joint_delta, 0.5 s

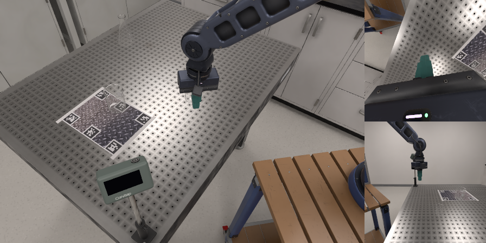R joints -72 21 -14 113 7 47 54, 448 461 184, -1 0 -100, 0 100 0, 0. Camera -90 599 762, 63 -11 -77, -16 -99 2

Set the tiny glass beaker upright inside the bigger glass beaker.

R611586491414526503373501
